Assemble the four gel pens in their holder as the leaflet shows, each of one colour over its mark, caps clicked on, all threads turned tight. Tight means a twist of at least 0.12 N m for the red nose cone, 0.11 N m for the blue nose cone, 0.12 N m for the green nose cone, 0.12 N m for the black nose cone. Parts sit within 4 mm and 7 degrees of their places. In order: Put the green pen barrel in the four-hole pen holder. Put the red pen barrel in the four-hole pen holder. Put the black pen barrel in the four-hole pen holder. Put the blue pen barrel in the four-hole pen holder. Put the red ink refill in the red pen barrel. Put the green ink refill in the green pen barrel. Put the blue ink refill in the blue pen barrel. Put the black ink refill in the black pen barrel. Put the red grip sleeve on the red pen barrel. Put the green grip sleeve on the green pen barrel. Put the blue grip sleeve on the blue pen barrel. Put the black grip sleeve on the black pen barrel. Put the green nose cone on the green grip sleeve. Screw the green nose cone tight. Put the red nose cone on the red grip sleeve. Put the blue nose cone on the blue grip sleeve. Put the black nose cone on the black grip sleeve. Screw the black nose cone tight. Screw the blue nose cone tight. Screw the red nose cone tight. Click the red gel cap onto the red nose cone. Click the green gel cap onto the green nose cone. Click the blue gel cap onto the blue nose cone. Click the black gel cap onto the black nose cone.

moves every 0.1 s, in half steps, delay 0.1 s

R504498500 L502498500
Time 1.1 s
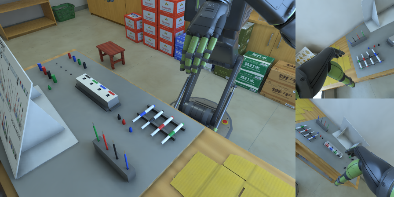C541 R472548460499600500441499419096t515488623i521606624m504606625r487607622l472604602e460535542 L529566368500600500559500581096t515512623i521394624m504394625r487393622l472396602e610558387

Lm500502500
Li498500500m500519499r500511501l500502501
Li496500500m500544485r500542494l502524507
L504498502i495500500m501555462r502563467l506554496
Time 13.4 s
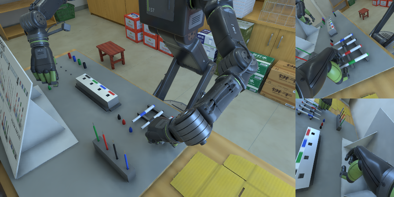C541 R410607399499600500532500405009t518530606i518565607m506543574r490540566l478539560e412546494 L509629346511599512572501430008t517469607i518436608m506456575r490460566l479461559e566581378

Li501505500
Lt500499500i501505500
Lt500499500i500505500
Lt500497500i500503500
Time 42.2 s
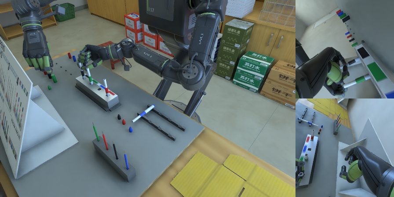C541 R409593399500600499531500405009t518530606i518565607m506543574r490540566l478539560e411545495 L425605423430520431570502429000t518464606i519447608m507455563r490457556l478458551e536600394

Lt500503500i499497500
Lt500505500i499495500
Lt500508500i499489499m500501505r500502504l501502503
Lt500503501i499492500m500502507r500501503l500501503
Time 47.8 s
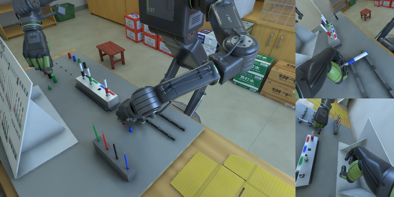C541 R409593399500600500531500405009t518530606i518565607m506543574r490540566l478539560e411545495 L485629370511599512571500430000t517464606i519446608m507457567r490460559l479460553e562568374

Lm500500497r500499498l500499498
hold
hold
L500498504m500499499r500499499
hold
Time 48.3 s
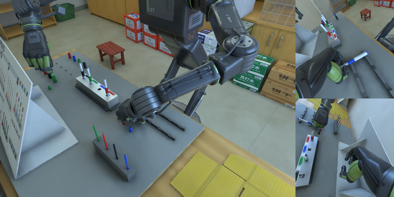C541 R409593399500600500531500405009t518530606i518565607m506543574r490540566l478539560e411545495 L485629370511599512571500430000t517464606i519446608m507456563r490459557l478459551e562568374

hold
hold
L500474504
L495450508498500502500
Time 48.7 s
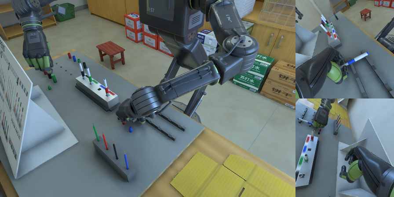C541 R409593399500600500531500405009t518530606i518565607m506543574r490540566l478539560e411545495 L485629370511599512571500430000t517464606i519446608m507456563r490458556l478458551e562568374

L482428519489500511500e518466495
L467416536480500521500e523458494
Re502494494 L450404550471500532500
L441404560465500539500
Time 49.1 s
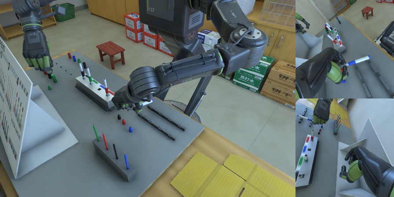C541 R409593399500600500531500405009t518530606i518565607m506543574r490540566l478539560e411545495 L481616373504600504571501430000t517464606i519446607m507456563r490458556l478458551e566561373

L437410561461500543500t501494497i501506497m500499500r499499500
L439424561458500545500
R500498502 L443442560458500547500
L447460556456500549500
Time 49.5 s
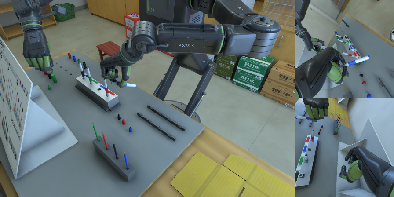C541 R409593399500600500531500405009t518530606i518565607m506543574r490540566l478539560e411544495 L469600383478595480571502430000t517464606i519447607m507455563r490457556l478458551e570555373

L454478549458500547500
L462490545463502543500e488550503
L463496541461502543500e481586509
L461496539458500545500e476616520
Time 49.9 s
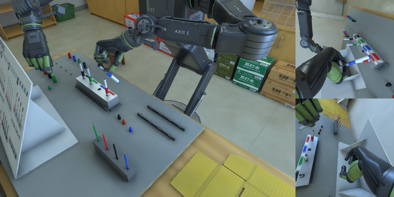C541 R409593399500600500531500405009t518530606i518565607m506543574r490540566l478539560e411544495 L457591393449572453570504429000t517464606i519447608m507455563r490457556l478458551e568559373

L459498539458500547500e473630534
L465506531463498541500e479618542
L474518524471498532500e487594541
L485526515482500519500e497564532
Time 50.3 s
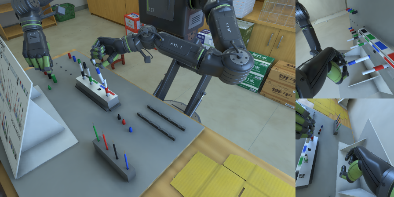C541 R409593399500600500531500405009t518530606i518565607m506543574r490540566l478539560e411544495 L447590402430533437568506427000t517464606i519447608m507455563r490457556l478458551e563583379

L495530508491500507500e502538520
L500518502
hold
hold
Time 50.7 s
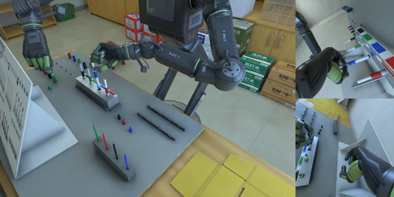C541 R409593399500600500531500405009t518530606i518565607m506543574r490540566l478539560e411544495 L444595403427522435568506427000t517464606i519447608m507455563r490457556l478458551e563593384

hold
L502500502502500502500
L504504500506500504500
L504506500506500504500
L502508502
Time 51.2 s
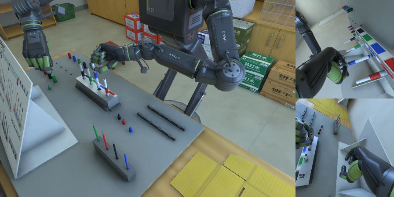C541 R409593399500600500531500405009t518530606i518565607m506543574r490540566l478539560e411544495 L444596403427522435567508427000t517464606i519447608m507455563r490457556l478458551e564594385

L500510502
L500510502
L502508502
L502508502
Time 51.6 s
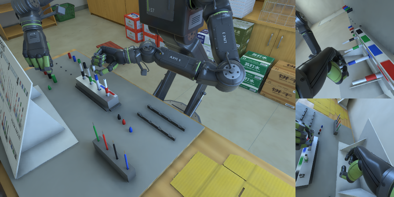C541 R409593399500600500531500405009t518530606i518565607m506543574r490540566l478539560e411544495 L444598403427522436567510427000t517464606i519447608m507455563r490457556l478458551e565596386

L502510502
L502510502
L502510502
L500510502
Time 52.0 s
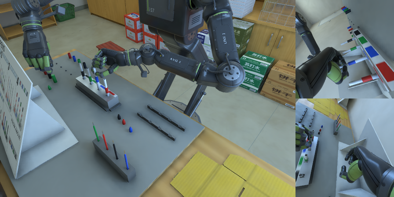C541 R409593399500600500531500405009t518530606i518565607m506543574r490540566l478539560e411544495 L445600403427522435567510427000t517464606i519447608m507455563r490457556l478458551e566597387

L500510502
L502508500
L502510500
L502510502
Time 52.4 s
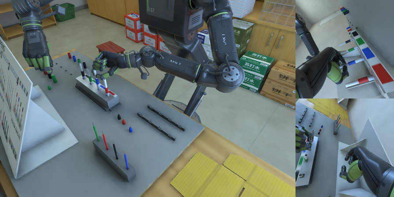C541 R409593399500600500531500405009t518530606i518565607m506543574r490540566l478539560e411544495 L445603403427522436567510427000t517464606i519447608m507455563r490457556l478458551e566599388

L502510502
L502508502
L500506502
hold
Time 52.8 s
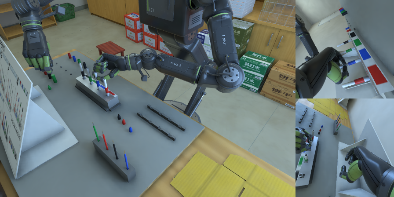C541 R409593399500600500531500405009t518530606i518565607m506543574r490540566l478539560e411544495 L445605403427522435567510427000t517464606i519447608m507455563r490457556l478458551e567600389

hold
R502500506498500500500 Lt502494497i501505498
R500508520490500497500 Lt501497499i501502499
R499520540479500492500 Lt500501500i500500499
